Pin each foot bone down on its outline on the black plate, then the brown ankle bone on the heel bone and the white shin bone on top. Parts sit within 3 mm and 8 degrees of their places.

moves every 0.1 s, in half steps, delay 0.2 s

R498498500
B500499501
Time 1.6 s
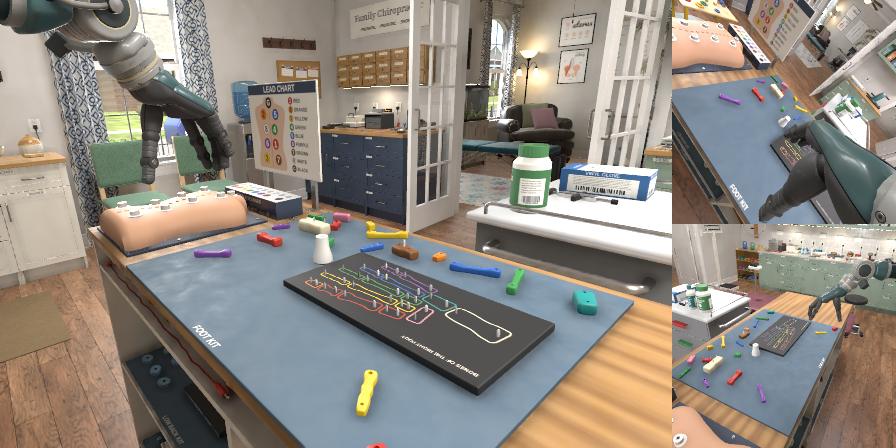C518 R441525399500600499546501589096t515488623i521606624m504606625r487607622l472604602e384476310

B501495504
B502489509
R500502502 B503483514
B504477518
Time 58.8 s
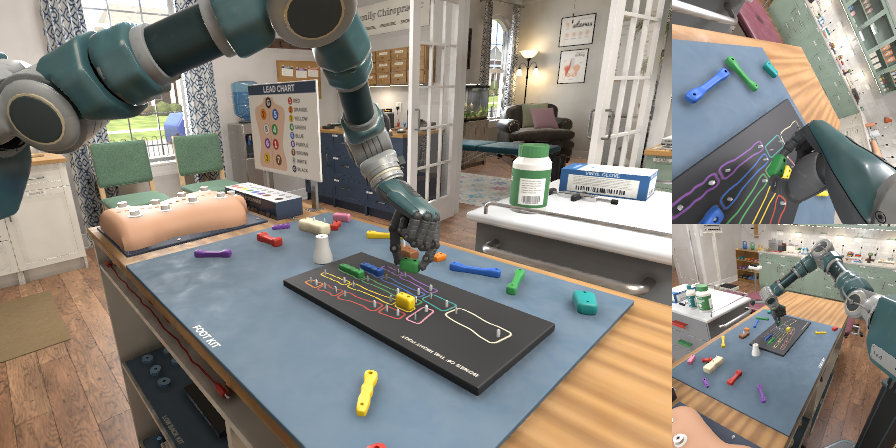C518 R528571412485597479579500439018t516524624i516568626m507545563r490542556l478542551e489472376

R496522488500512500500
R496512496
hold
R498500500498500500500
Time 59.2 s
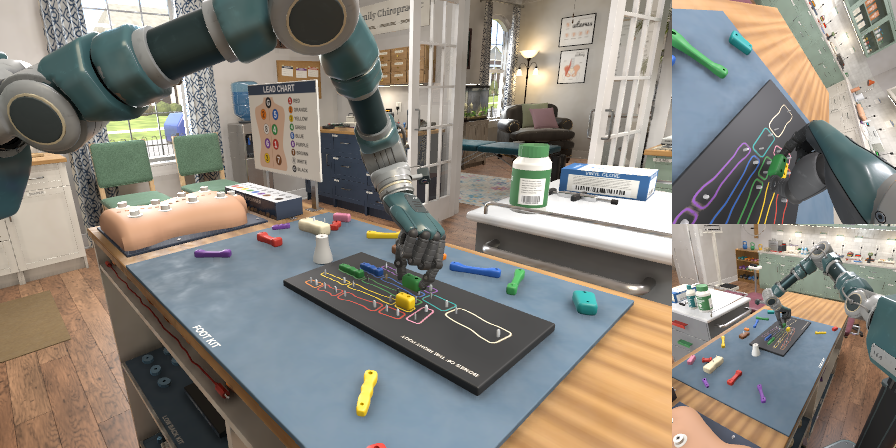C518 R528576405480597483563499423018t516524624i516568626m507545563r490542556l478542551e490474376

hold
R498498498500500500500
hold
hold
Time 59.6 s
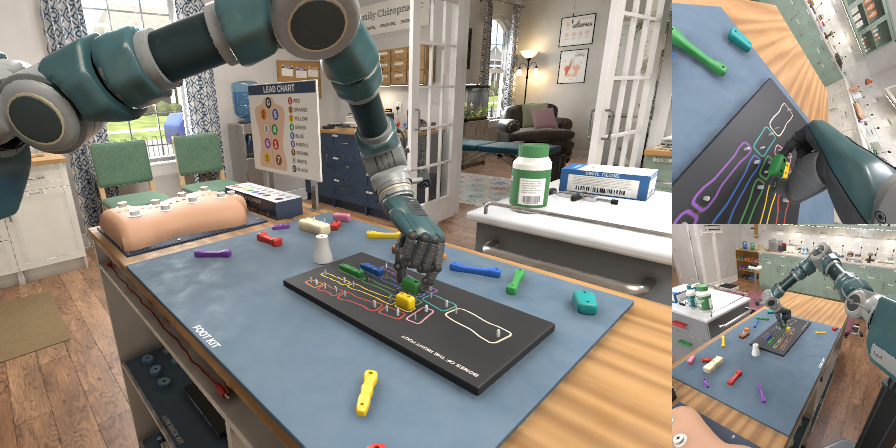C518 R528577405480596482563499422018t516524624i516568626m507545563r490542556l478542551e491475377

hold
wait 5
R498500500
R498504502500498500500
R496506502
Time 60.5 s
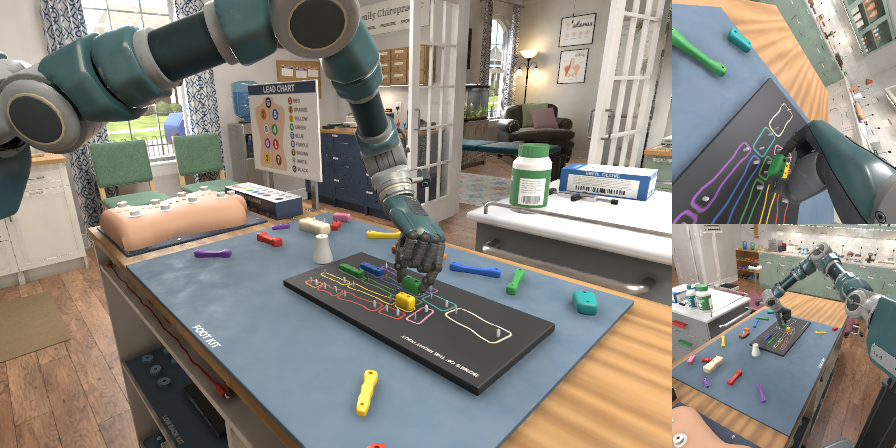C518 R528576405480596483563499422018t516524624i516568626m507545563r490542556l478542551e490475377

R496508500
R498508498
R498508498
R498508500
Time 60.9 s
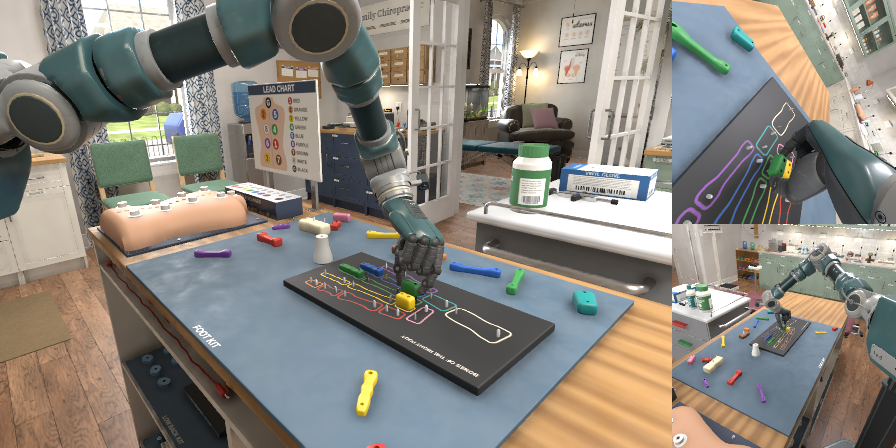C518 R528578405480596482564499423017t516524624i516568626m507545563r490542556l478542551e491476377

R498510500
hold
R498502500
hold
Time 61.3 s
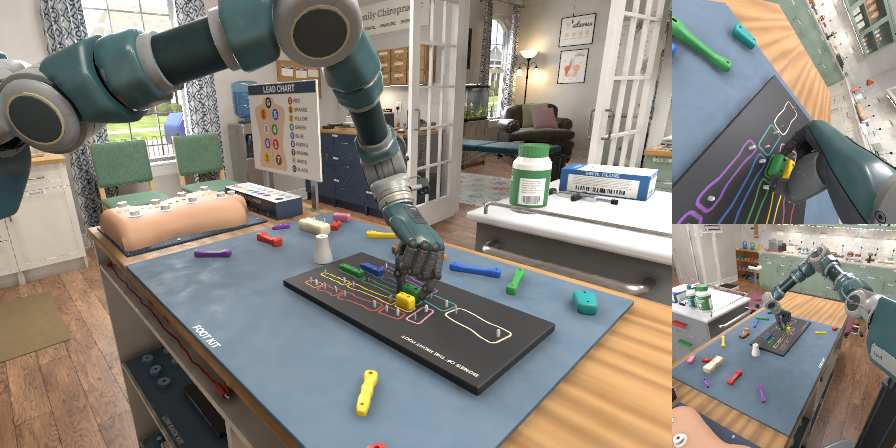C518 R528580405480596482564499423017t516524624i516568626m507545563r490542556l478542551e491477378

hold
hold
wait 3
R498500502t501506499i500493498
R498502502t501500500i500499500
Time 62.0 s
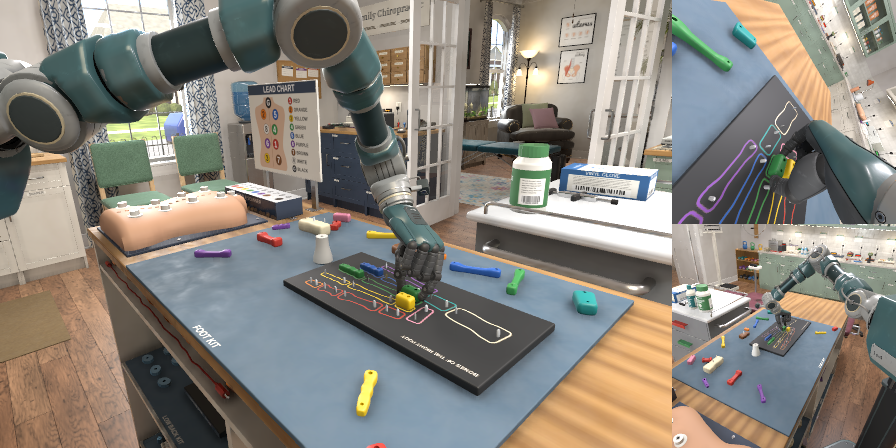C518 R528580405480596482564499423017t516524624i516568626m507545563r490542556l478542551e491477378

R498500500t500499500i500501500
R498494500t500498500i501501500
R496482496t500498500i500502500
R494468488t500497500i500502500
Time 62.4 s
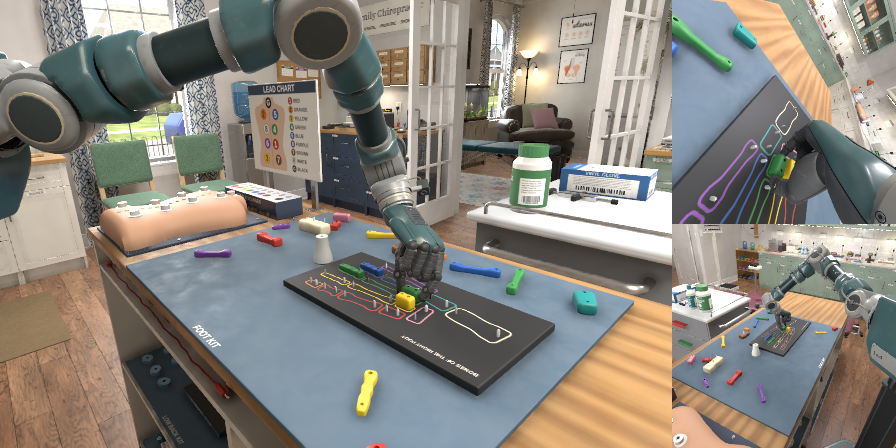C518 R528581405480596482564499423019t515523624i515569626m507545563r490542556l478542551e491478378

R489460462500504500500t500492500i500509500m500499504r500500503l500499503
R482460433500508500500t500490500i500511500m500499506r500499504
R476474405500512500500m500500506r500498508l501498506
R470490387500516500500m499500506l500499503
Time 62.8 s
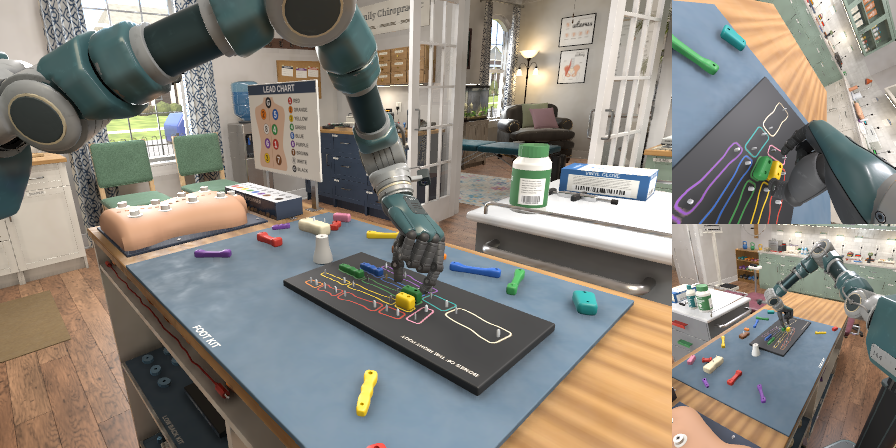C518 R527575402480596483563499422025t515519624i515573626m507545564r490542557l478541551e489472376

R469500379500518500500m499499505
R469500377500518500500m500499504r500500502l500500502
R469500379500516500500r500500502
R469500379500516500500m500500501
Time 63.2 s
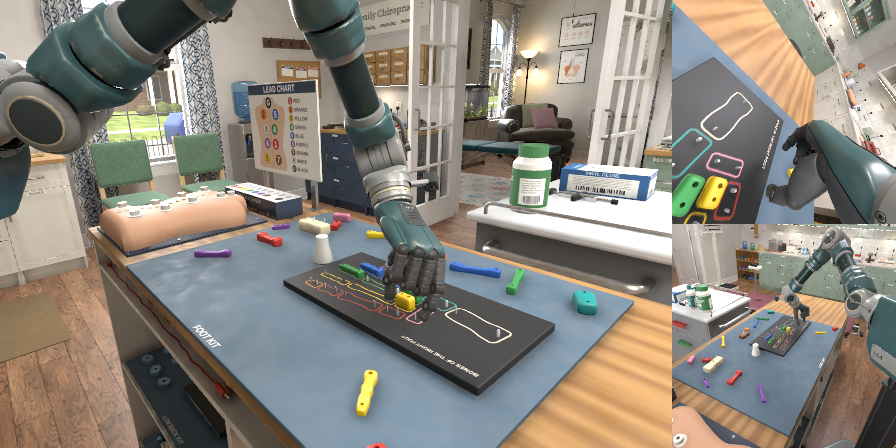C518 R520572376478597485553499415036t515511624i515582626m506544573r490540564l478540556e482459368

R469500379500518500500l500500502e479484467
R469500379500518500500e481488465
R466500381500516500500l501500501e483492469
R468500387498516500500e487498473
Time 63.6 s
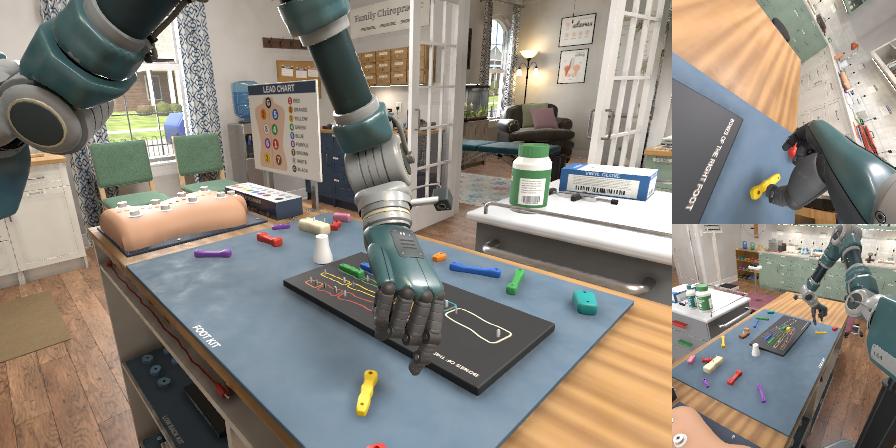C518 R513572349477597489541500409036t515511624i515582626m506543574r490540566l478540559e476452362

R475506411498512500500
R482510437500508500500
R489512468
R494512492498502500500
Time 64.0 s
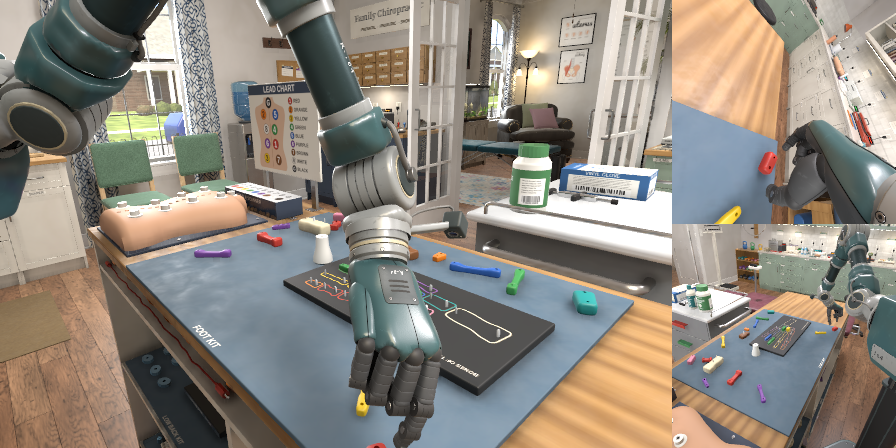C518 R507573327476597492532500405036t515511624i515582626m506543574r490540566l479540559e473451355

hold
hold
R498498502
hold
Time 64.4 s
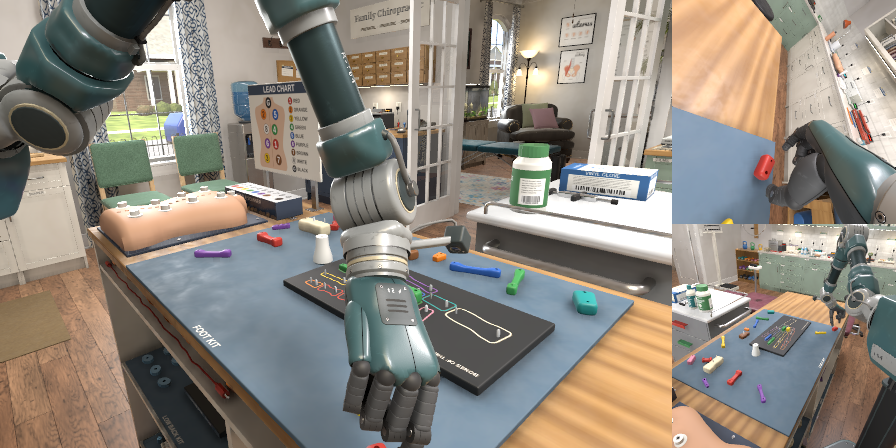C518 R506575325475597492530500405036t515511624i515582626m506543574r490540566l479540559e474453355

hold
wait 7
R498512504500502500500t500505500i500495500
R498524504
R498532504t500505500
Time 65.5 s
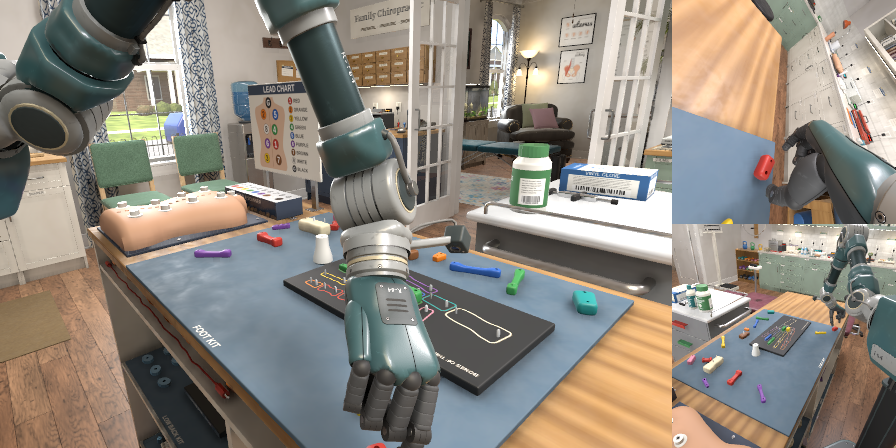C518 R506575325476597492530499405036t515511624i515582626m506543574r490540566l479540559e474453355

R498532502t500504500i500495500
R498524502t500504500i500495500
R498512502i500494500
R496504502t499504500i499494500
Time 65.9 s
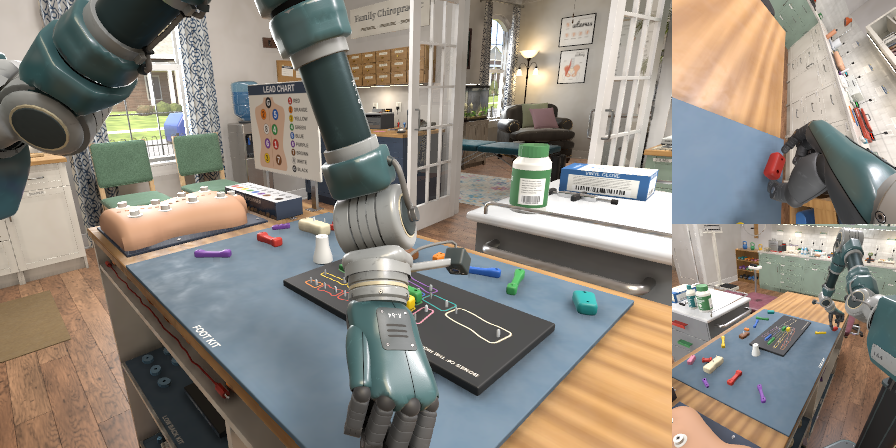C518 R506581325475597492530500404028t515516624i515576626m506543574r490540566l479540559e478458356

Rt499504500i499494500
R498500502498502500500t500504500i500496500
Rt501503500i501495499
Rt501507499i502490498m500500498r500500498l500500499
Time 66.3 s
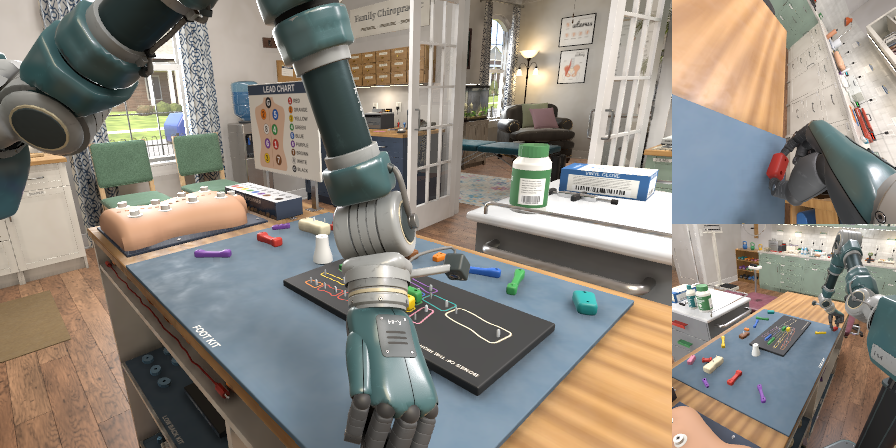C518 R506583325475597492530500404022t515520624i515571626m506543574r490540566l479540559e479459356

Rt501512497i502486496m500500497r500500497l500500497
Rt501513497m500500497
Rt501514497i501485496m500500497r500500497l501500498
R498496502i501486497m500500497r500500497l501501498
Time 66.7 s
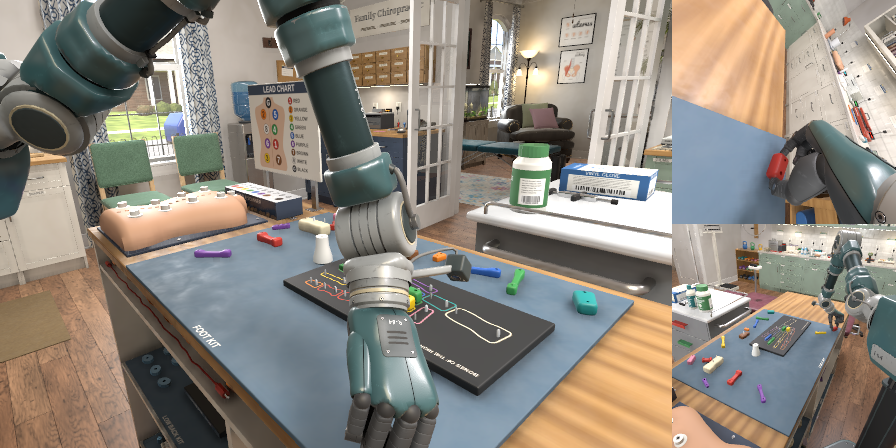C518 R506583325475596491529499404020t515520624i516568626m506543572r490540564l479540557e479460357

R500484502500496500500m500500497l501501498
R506466502500492500500m500500497r500500497l500500498
R522448507500480498500m500500497l500500498
R540440511500464498500m500500497r500501497l500500498
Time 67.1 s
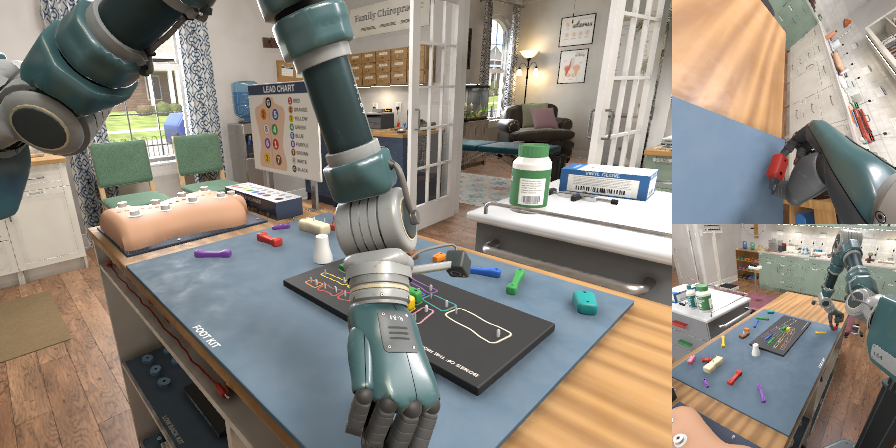C518 R507581325475596491531499405020t515520624i515568626m506543568r490540561l479541555e478459356

R555456520500450500500e482476495
R563476528500440500500m500501498r500501498l500501498e494492498
R567492537500438498500e502502500
R564496542500438498500m500501498r499501499
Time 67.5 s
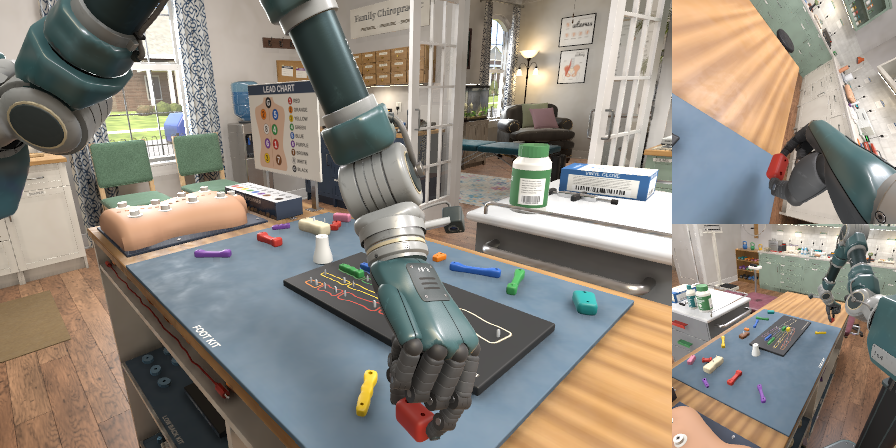C518 R515571327478597485553499415020t515520624i515568626m506543565r490541558l479540553e473451356

R558498548500436498500
R554498554500436498500
R548498560500438498500r500501499
R544500564500438498500
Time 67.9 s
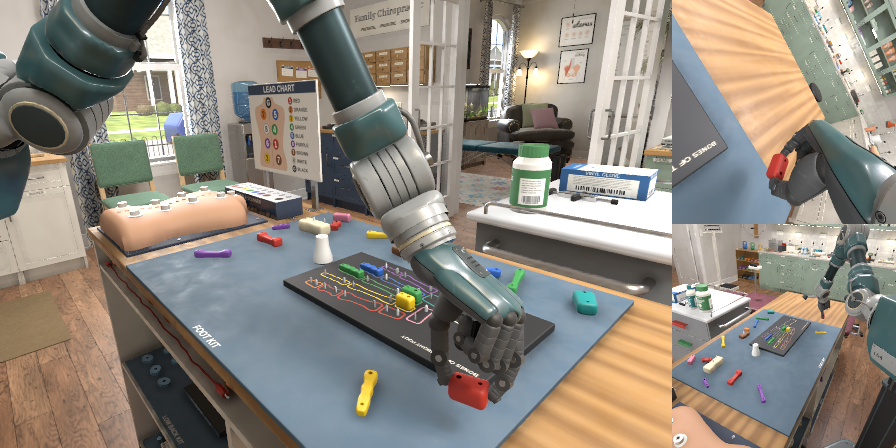C518 R531570336488596476589499454021t515520624i515568626m506545563r490541557l478541551e473451356

R538500565500436498500
R530498567500436498500
R521498571500438498500
R517498573500438500500
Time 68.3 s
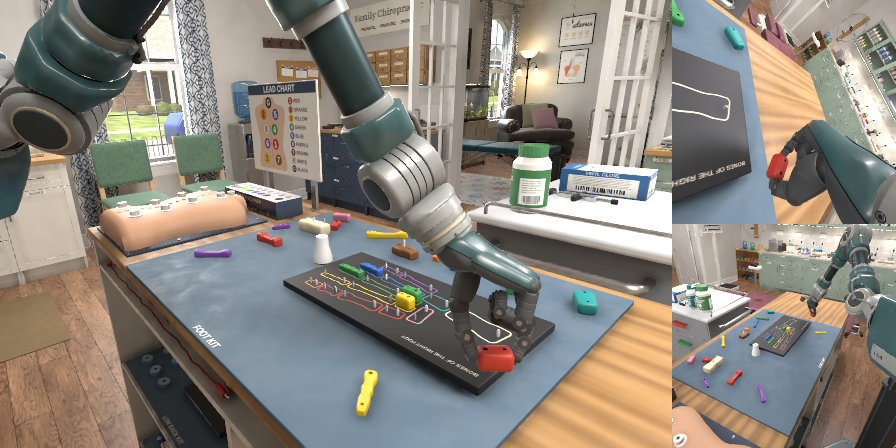C518 R541570350500596473600500499021t515520624i515568626m506545562r490542556l478541551e472453351

R509498572502438500500
R503498572502438500500
R495498568500436498500
R489500568500436498500
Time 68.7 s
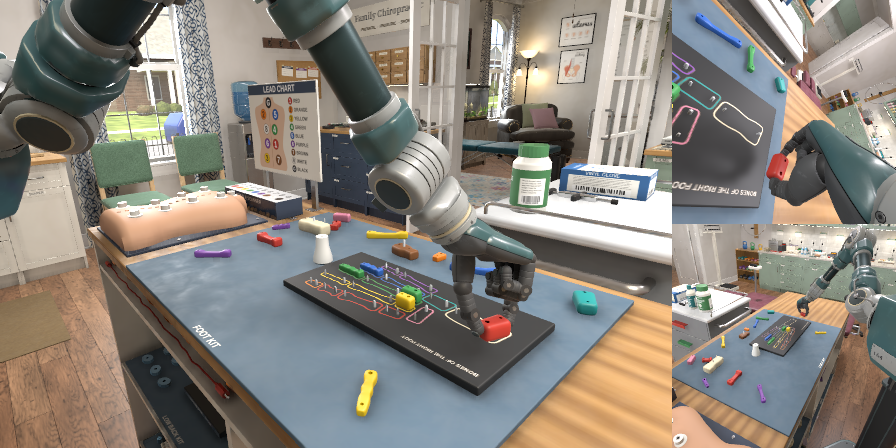C518 R545570365512596476589500545021t515520624i515568626m506545562r490542556l478541551e472457345

R482500563502438500500
R476498561500438500500
R470498557500438500500
R466498553500438500500
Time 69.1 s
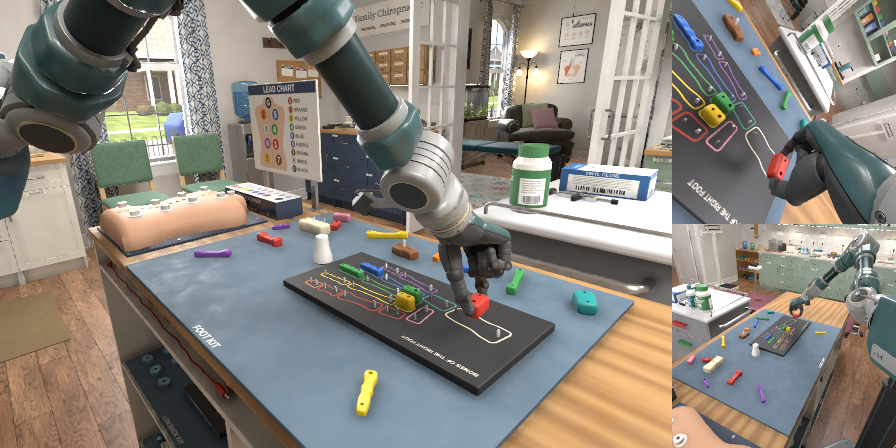C518 R543570379521596484559500581021t515520624i515568626m506545562r490542556l478541551e471462339

R462498547500438500500
R458500540500438500500
R457500532500438500500
R455498526500438502500
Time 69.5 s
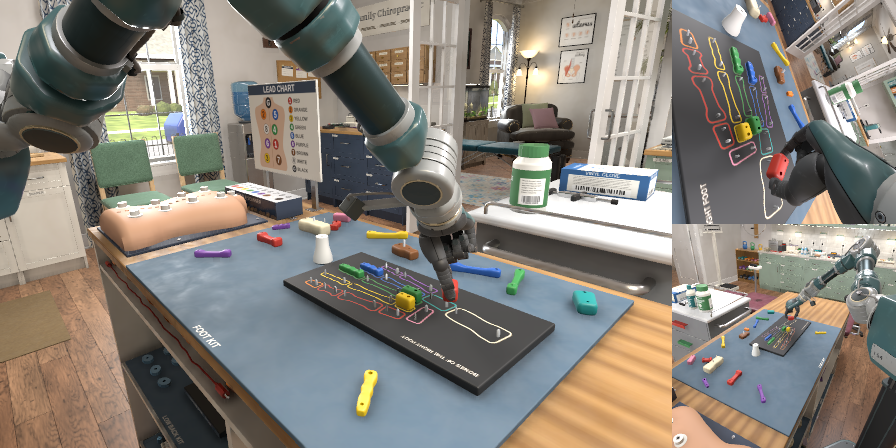C518 R536570390526596495515501599021t515520624i515568626m506545562r490542556l478541551e471467336

R453498520500438502500e510526496
R451500514500438500500
R452500504500438500500
R454502498498438500500
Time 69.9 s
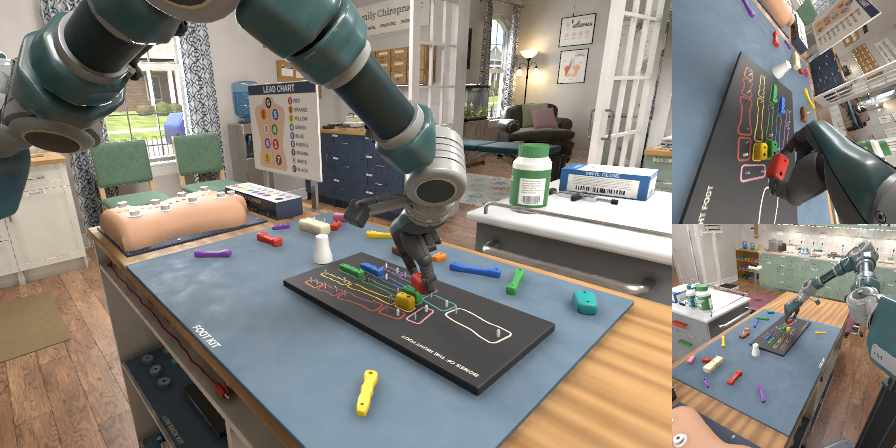C518 R527570396525597507468501595021t515520624i515568626m506545562r490542556l478541551e472471334

R462510497498446500500
R470520495498456500500
R480524495498472502500
R490522498500486502500
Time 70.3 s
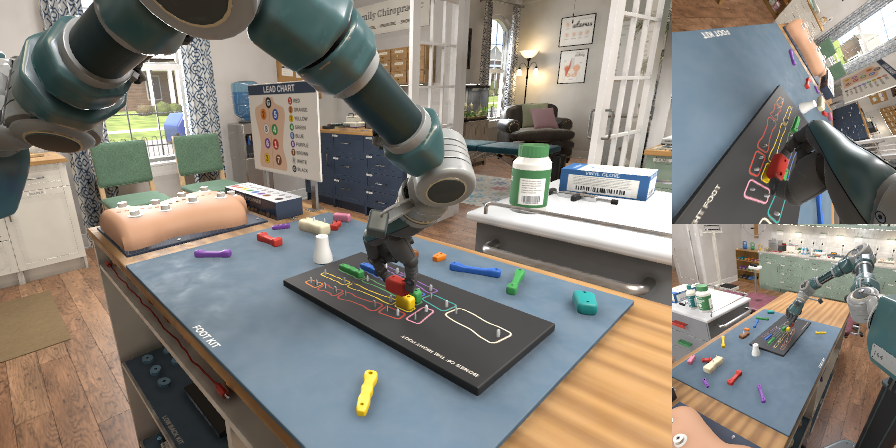C518 R518572395520597516432502573021t515520624i515568626m506545562r490542556l478541551e474474335

R496514500500496500500
hold
hold
hold
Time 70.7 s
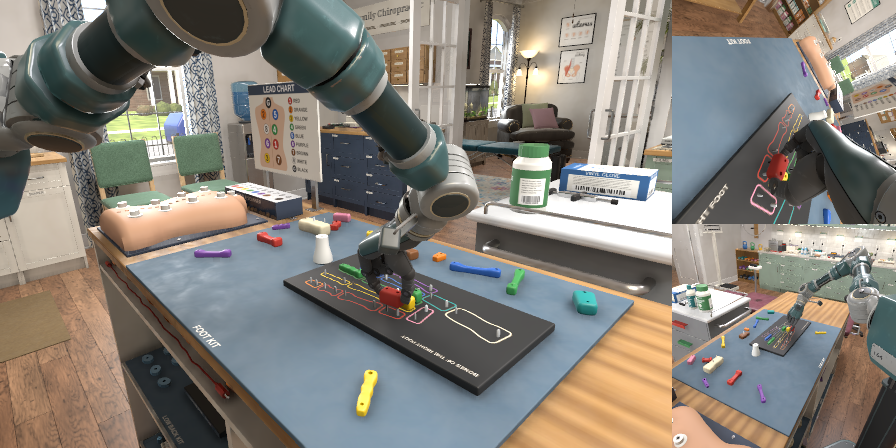C518 R516576395518597518425501566021t515520624i515568626m506545562r490542556l478541551e476477336

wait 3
R498500502
R498502502
R498506502498502500500
R498508502
R498508502
